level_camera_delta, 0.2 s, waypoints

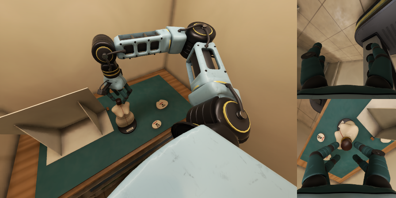R -133 356 305, 0 100 0, -95 0 30, 33, tips 19 -25 131, 19 25 131, -19 24 131, -19 -24 131. L -109 974 -374, 39 90 -20, 8 19 98, 112, tips 19 66 131, 19 -66 131, -19 -66 131, -19 66 131. Base. Head -46 50. Camera 1479, 0 77 64, 100 0 0

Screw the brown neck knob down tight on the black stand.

R494501501500463500479t500512500i500487500m500488500r500512500 L500500500 B500500500
